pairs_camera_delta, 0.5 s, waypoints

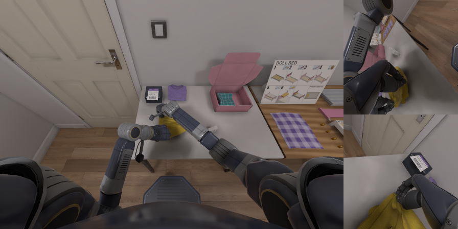R -69 14 813, 0 56 83, -49 -72 49, 0, tips 17 45 122, 23 55 125, 6 52 124, -10 43 56, -22 42 51. L -49 128 647, -3 28 96, -100 7 -5, 0, tips 11 -47 123, 22 -45 124, 4 -56 126, -13 -47 122, -28 -48 110. Base. Head 0 56. Camera 1486, 0 -56 -83

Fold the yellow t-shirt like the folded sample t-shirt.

R: position x=+1 y=-4 z=-5 thumb thumb_x=+1 thumb_y=+18 thumb_z=-8 index index_x=-3 index_y=-12 index_z=-5 middle middle_x=-1 middle_y=-9 middle_z=-4 ring ring_x=+0 ring_y=+0 ring_z=-1 little little_x=+0 little_y=+0 little_z=+0 | L: position x=+0 y=+0 z=+0 rotation rx=-0.1 ry=+0.0 rz=+0.1 thumb thumb_x=+6 thumb_y=-17 thumb_z=-7 index index_x=-2 index_y=+8 index_z=-4 middle middle_x=+0 middle_y=+9 middle_z=-4 little little_x=+0 little_y=+0 little_z=+0 | base forward=+0 left=+0 turn_left=+0.0
